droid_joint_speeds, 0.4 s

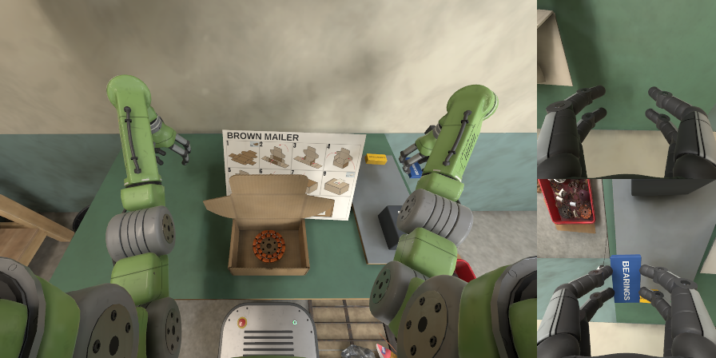R joints 32 25 55 32 52 -137 -70, 561 -493 136, 7 -5 -100, -1 100 -5, 36, tips 18 -26 146, 18 26 146, -18 26 146, -18 -26 146. L joints 14 5 78 37 62 -148 -43, 572 310 168, 14 1 -99, 0 100 1, 60, tips 18 38 147, 18 -38 146, -18 -38 146, -18 37 146. Torso joints 659. Base. Head 0 54. Camera 107 -1 696, 58 0 -81, 0 -100 0

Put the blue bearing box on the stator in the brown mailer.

[0.00, -0.01, 0.05, 0.01, 0.02, -0.03, 0.02, 0.83, 0.000, 0.000, 0.000, 0.000, 0.000, 0.000, 0.000, 0.000, 0.000, 0.000, 0.000, 0.000, 0.00, 0.00, 0.00, 0.00, 0.00, 0.00, 0.00, 0.53, 0.000, 0.000, 0.000, 0.000, 0.000, 0.000, 0.000, 0.000, 0.000, 0.000, 0.000, 0.000, 0.000, 0.000, 0.000, 0.000, 0.00, 0.00]
